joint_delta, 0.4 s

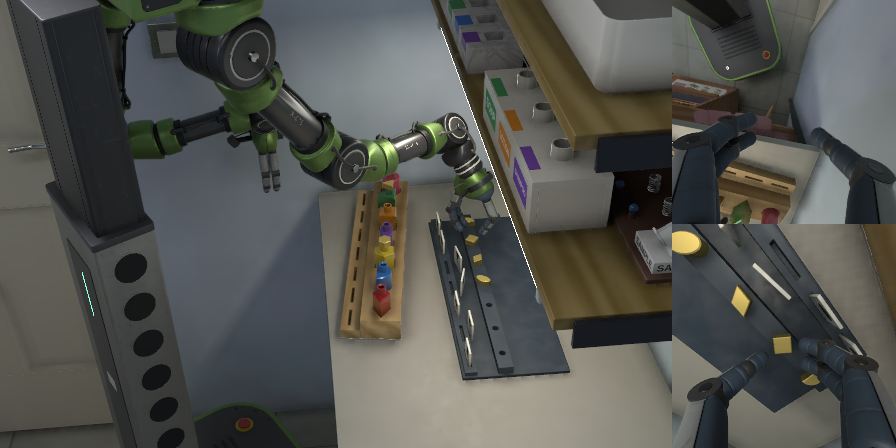R joints -12 29 51 -41 -74 -93, 647 -175 869, 0 0 -100, -40 91 0, 33, tips 0 -25 145, 12 25 147, -12 25 147. L joints -23 -21 122 -41 -99 -96, 335 191 939, 0 1 -100, 38 93 1, 60, tips 0 39 145, 12 -38 146, -12 -38 146. Torso joints 756. Base. Camera -474 -1446 2108, 42 69 -59, 84 -55 -5

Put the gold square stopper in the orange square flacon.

R501506476495515517501t500501500i500500500m500501500 L500500500500500500501t500501500i500500500m500500500 B500500500
